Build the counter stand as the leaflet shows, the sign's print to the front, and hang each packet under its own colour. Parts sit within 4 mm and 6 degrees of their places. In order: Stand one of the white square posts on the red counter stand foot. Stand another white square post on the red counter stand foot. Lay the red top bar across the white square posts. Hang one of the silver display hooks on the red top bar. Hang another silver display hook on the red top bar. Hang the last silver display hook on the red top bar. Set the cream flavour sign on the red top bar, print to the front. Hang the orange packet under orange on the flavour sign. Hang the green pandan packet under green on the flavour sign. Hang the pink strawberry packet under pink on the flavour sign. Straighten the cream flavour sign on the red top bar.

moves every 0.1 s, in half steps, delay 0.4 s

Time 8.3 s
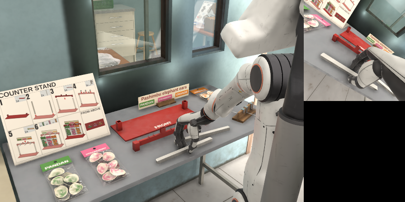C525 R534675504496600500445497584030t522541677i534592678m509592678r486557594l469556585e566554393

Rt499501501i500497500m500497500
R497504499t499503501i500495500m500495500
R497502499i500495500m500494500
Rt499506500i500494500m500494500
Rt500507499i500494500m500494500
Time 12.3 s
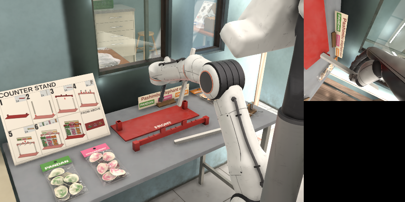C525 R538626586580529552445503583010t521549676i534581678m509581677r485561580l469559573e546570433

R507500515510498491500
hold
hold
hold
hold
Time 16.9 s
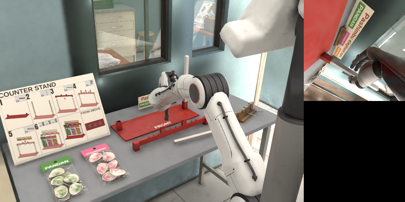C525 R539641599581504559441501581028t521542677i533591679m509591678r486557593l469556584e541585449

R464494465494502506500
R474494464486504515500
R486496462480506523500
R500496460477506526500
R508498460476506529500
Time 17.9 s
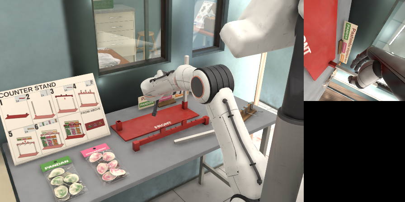C525 R530642583579534552444504583030t522541677i533592679m509593678r486557593l470555584e541575438

R528504464482506529500
R530506463481506527500
R530506461483504526500
R530508463485504526500
R530508463485506526500
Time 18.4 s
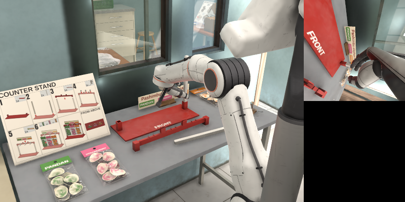C525 R536645572568561539447506584030t522541677i533592679m509593678r486557593l470555584e548567430

R530510463485506526500
R530510463487504525500
R530510463487504525500
R530510463486506523500
R528512464486506523500
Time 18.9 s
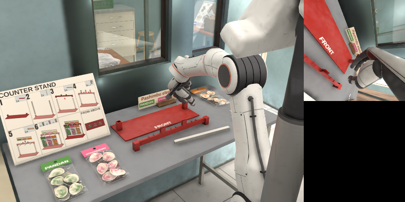C525 R543648561552581527449505586030t522541677i533592679m509593678r486557593l470555584e556562423

R528514464489506525500
R530516461489506525500
R530516461489506525500
R530518461490506526500
R527522460490506526500
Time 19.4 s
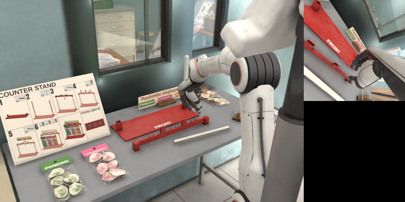C525 R549652550533593515451503587030t522541677i533592679m509593678r486557593l470555584e562559417

R525526460491506526500
R524528463491506526500
R519526469492504521500
R514520479494502514500
R506510487496502508500
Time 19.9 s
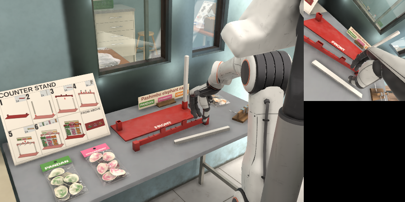C525 R555658539511599506456499590030t522541677i533592679m509593678r486557593l470555584e566557412

hold
hold
hold
hold
hold
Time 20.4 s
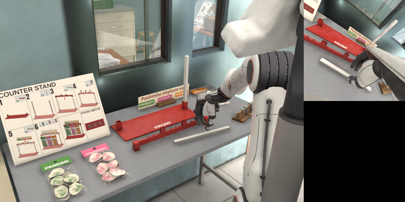C525 R558663533496600502459497591030t522541677i533592679m509593678r486557593l470555584e569557411

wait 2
R499518498
R499536498502500499500
R500546500
R500542500
R499534498
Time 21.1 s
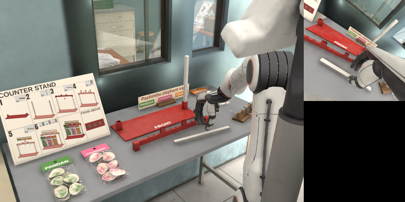C525 R558664533496600501459497591030t522541677i533592679m509593678r486557593l470555584e569557411

R499524498
R499512498
hold
Rt499500500
R499508498
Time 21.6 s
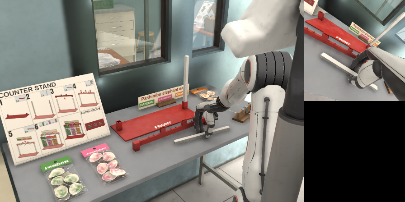C525 R557675533497600502459497591030t522541677i533592679m509593678r486557593l470555584e570559415

Rt499503500i500495500m500497500
R499504498t499504500i500493500m500494500
R500502500i500493499
R500502500t500505500i500493500m500494500
Rt500505500i500494500m500494500
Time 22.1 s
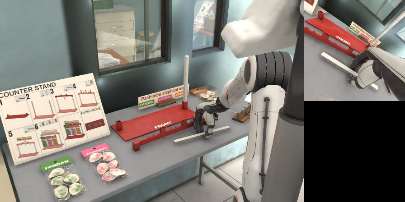C525 R558675533497600501459497591030t522541676i533592679m509592678r486557593l470555584e570559416

Rt500505500i500499500m500494500
Rt500506500m500494500
Rt500501499m500497499
Rt500509497i499494498m499496497r500500499l500500499
R499498498t501518494i498489497m499492495r500500496l500500496
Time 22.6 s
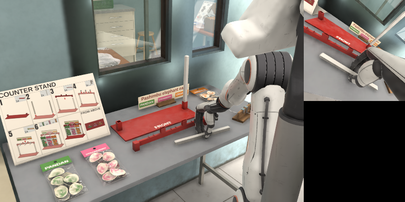C525 R558675533497600502458497591015t522546677i534581679m509583678r486557593l470555584e570559416

R499478498t502524492i498487496m499490495l501501496
R497454499r500500496l501501496
R489438499500496494500r500500496l501501496
R480438498500494487500r500501496
R466440498501492483500r500501496l500501497
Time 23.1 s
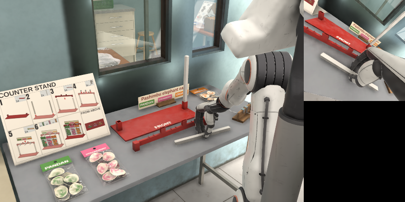C525 R558675533497600501458497591011t521548676i533580678m509580677r486557591l470556582e570559416

R453442498502490480500r500501496l500501497
R444444497502490479500
R438448497503490478500r500501496l500501497
R434450498503490478500
R432454498505490477500
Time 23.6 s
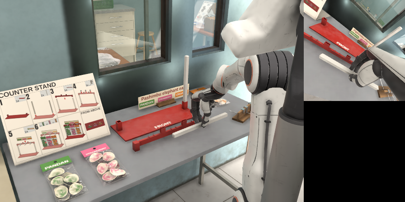C525 R552659533507600503454501589010t521548676i534580678m509580677r486558585l470557576e567557409

R431458501505492477500r499502499l500501499
R429462502508494479500
R428466504510494478500
R428468504511492475500
R426472505511494475500
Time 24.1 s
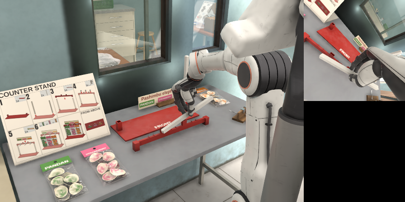C525 R536646534527596508447508585010t521548676i534580678m509580677r486559580l469559573e563556405

R426476505513494475500
R424478505514494472500
R422480506516496472500
R422482506519496473500
R420484507523496472500
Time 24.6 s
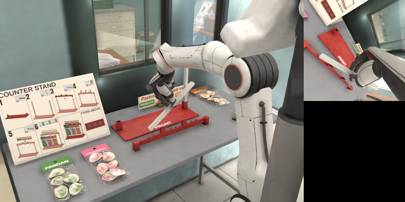C525 R517637536547586518445513583010t521548676i534580678m509580678r486560580l469560572e556557408

R422486504523496472500
R423488503523494472500
R428488504523494472500
R428490504525496473500
R428492504525496473500
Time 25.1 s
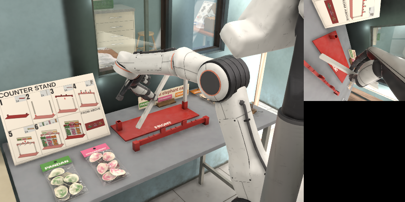C525 R496631539567566533446513583010t521548676i534580678m509580678r486560580l469560572e542562415

R430494505525496473500
R433496507525496473500
R435498506526494475500
R437500507526494475500
R442502508526496477500
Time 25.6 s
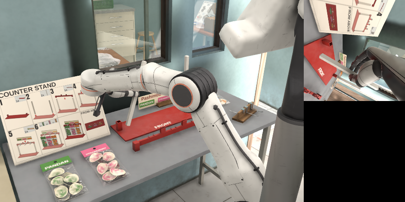C525 R476627541579539548445508583010t521548676i534580678m509580678r486560580l469560572e525572420

R456506506519496481500
R472504505515496487500
R489498504508498493500
Ri497488495r500501499
hold
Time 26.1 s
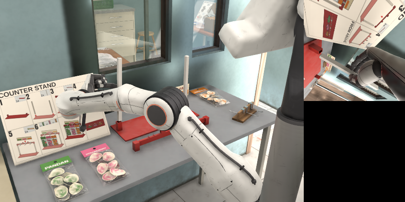C525 R457625544582509556443500582010t521548676i534580678m509580678r486560580l469560572e509587424

hold
hold
hold
R504498501
R507498502
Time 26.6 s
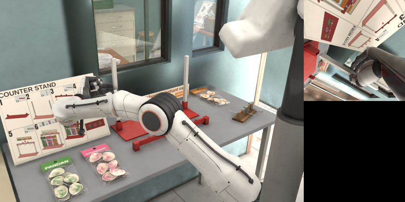C525 R454625544582503558442499582010t521548676i533580678m509580677r486561579l469560572e505592426

hold
R504496499
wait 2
R504506501500498500500
R507514502501496502500
R506516500
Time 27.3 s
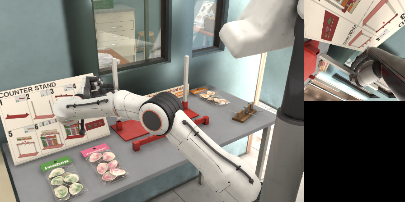C525 R455625545582503558442499582010t521548676i533580678m509580677r486561579l469560572e505592426

R504516499
R502522499
R502524499
R504528499
R504532499
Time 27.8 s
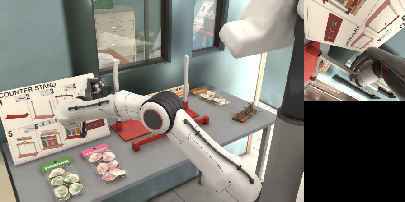C525 R455629545581503559441499581010t521548676i533580678m509580677r486561579l469560572e506591426

R502534499
R502530499
R504516499
R504504499
hold
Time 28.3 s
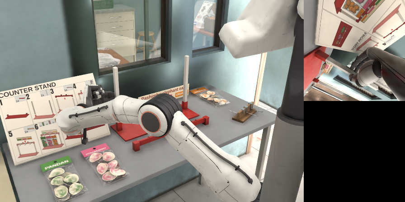C525 R455637545581503559441499581010t521548676i533580678m509580677r486561579l469560572e505593426

hold
Rt501511497i499494498m500495498
Rt501500500i500499500m500499500
Rt500499500i500501500m500501500
Rt500499500i500502500m500502500
Rt500499500i500502500m500503500
Rt500498500i500503500m500503500
Rt500494500i500508500m500508500r500498505l501498504
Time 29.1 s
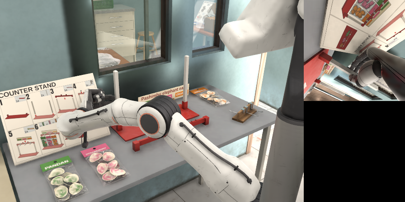C525 R455640545581503559441498581013t521546677i533580678m509581678r486561579l469560572e504595427

Rt501496500l500498504
Rt501499500i501505500r500497509l501497508
Rr500499506l500499505
Rt500501500r500500505l500500504
Rr500500503l501500502
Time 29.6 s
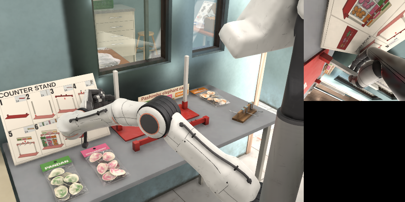C525 R455640545581503559441499581024t521542677i533587678m509588678r486560582l469558574e504595427

Rr500500503l501500502
Rr500500503l501500502
Rr500499502l500500502
R494498494i500501500
R477498482r500499501l501499501
R468498472l501499501
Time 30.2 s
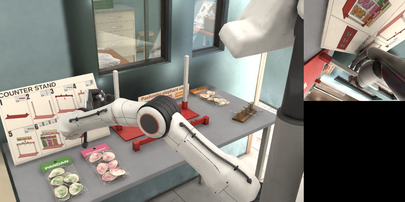C525 R455640545581503559441499581027t521542677i534590678m509591678r486558592l469556582e504595427

R467496469499500503500
R478496463492498509500
R501496458484496516500
R529498453479496521500
R554502451476500524500
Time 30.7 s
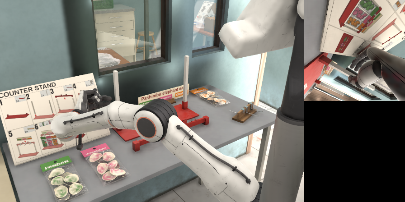C525 R450640541581503559441499581027t521542677i534591678m509591678r486557594l470555584e502597426

R573506458475502527500
R587506470475504527500
R596508484475504527500
R600508498475504527500
R601510508475506527500
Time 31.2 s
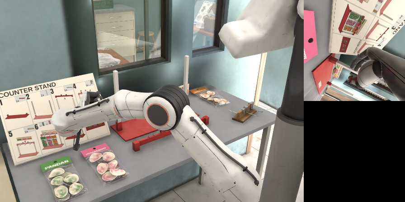C525 R455642528577526559439502579027t521542677i534591678m509591678r486557594l470555585e509584418

R602510516477506526500
R601510520479506526500
R602512522479506528500
R600514523481506527500
R600514525485506526500
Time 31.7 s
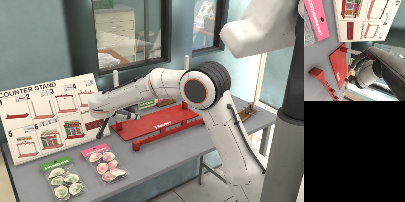C525 R480647526568556548440505580027t521542677i534591678m509591678r486557594l470555585e531565412

R597516522488506527500
R593520521489504525500
R581518516492504521500
R560516510497504516500
R535508506499502509500
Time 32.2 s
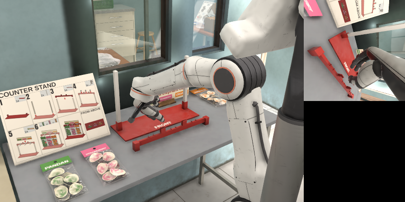C525 R507653531554578533443504582027t521542677i534591678m509591678r486557594l470555585e549558408

R517502501
hold
hold
hold
hold
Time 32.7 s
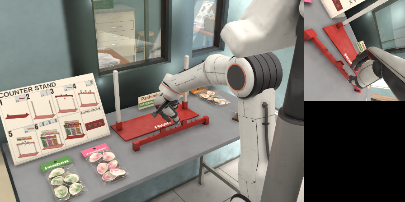C525 R522658534542587527445500583027t521542677i534591678m509591678r486557594l470555585e557557406

hold
R499500498
hold
R499500498
hold
hold
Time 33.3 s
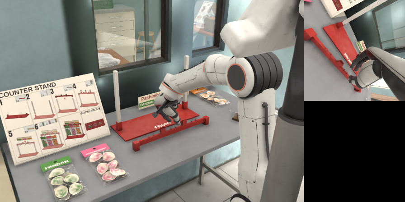C525 R523658534542587527445500584027t521542677i534591678m509591678r486557594l470555585e557556406

R502518499
R503538501
R503548501
R502546499
R502538499
R501526497
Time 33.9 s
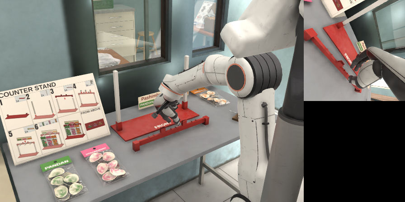C525 R522660534542587527445500584027t521542677i534591678m509591678r486557594l470555585e557557407

R501512497
hold
R502498499
hold
Rt500503500i500498500m500497500
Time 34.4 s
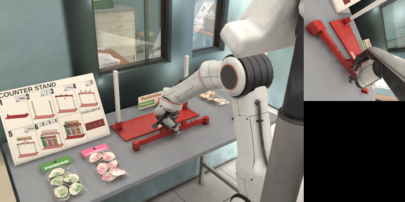C525 R522671534542587527445501584027t521542677i534591678m509591678r486557594l470555585e554558412

Rt500505500i500496500m500495500
Ri500496500m500495500
Rt500504500i500495500m500495500
Rt500504500i500495500m500495500
Rt500504500i500495500m500495500
Rt500504500i500495500m500495500
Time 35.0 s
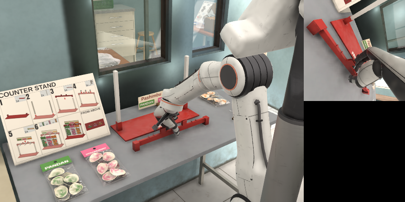C525 R523672534542587527445500583021t521546677i534588678m509587678r486557594l470555585e554558412

Rt500504500i500495500m500494500
Rt500504500i500495500m500500499
Rt500503499i499499500m500498499
Rt501510496i499496498m499494497r500501497l500500498
Rt501517494i498493497m499491496r500500496l501500496
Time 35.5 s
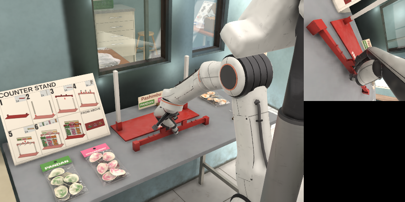C525 R522672534542587527445500583008t522551677i534581678m509580679r486557594l470555585e554558412

Rt502519494i498491497m499490496r500500496
Ri498492497r500500496l501501496
Rt502518494r500500496l501501496
Rr500500496
Rr500501496l500501497
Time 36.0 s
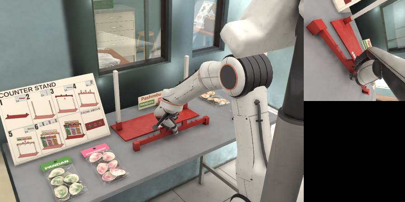C525 R522672534542587527445500583005t521552676i534579678m509579678r486557591l470555582e554558412

R501494497r500501496l500501497
R501474497
R500452500r499501497l500501497
R500436500
R501432497r499502498l500501498
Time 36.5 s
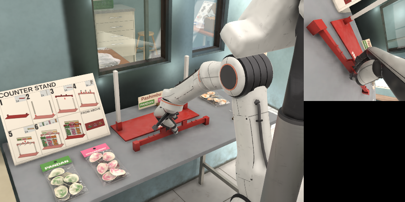C525 R523672534542587527445500583005t521553676i533579678m509579678r486557585l470557576e554558412

R501440497
R501460497
R500480500t501518494r500502498l500501500
R500492500
hold
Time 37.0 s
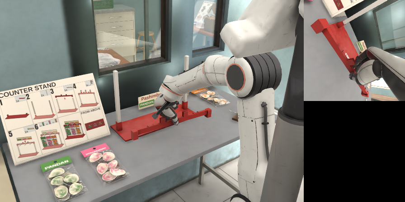C525 R523658534542586528445500583005t522553676i533579678m509578678r486559581l469559573e557557407

hold
R501496497
R501492497
R501482497e500486500
R502472499e499472503
R502462499e499462503
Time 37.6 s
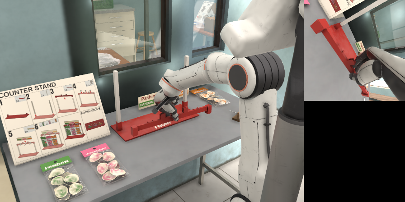C525 R522654534542586527445500583005t522553676i533579678m509578678r486561579l469560572e558556405

R501456497e500460500
R499446498e501458497
R499448498e501460497
R502454499e500460500
R502458499e500460500
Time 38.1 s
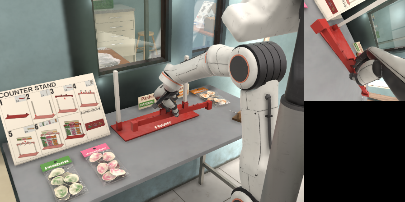C525 R523647534542586527445500584005t522553676i533579678m509578678r486561579l469560572e558551405

R502456499e500460500
R501458497e500460500
R501458497e500460500
R501460497e499460503
R501456497e500458500
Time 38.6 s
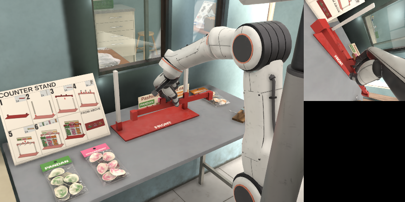C525 R522635535542586527445500584005t522553676i533579678m509578678r486561579l469560572e558540404

R501456497e500458500
R502454499e500460500
R502460499e499462503
R501458497t500517494e500460500
R501458497e500460500
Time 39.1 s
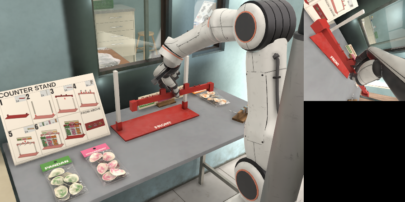C525 R522624534542586527445500584005t522553676i533579678m509578678r486561579l469560572e558528404

R499456498e500460500
R502458499e499460503
R502458499e501460502
R501456497e500460500
R501464497e499462503
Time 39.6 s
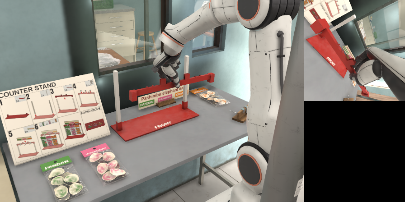C525 R523612534542586527445500584005t521553676i533579678m509578678r486561579l469560572e558517404

R501472497e497464505
R501484497e497476505
hold
hold
hold
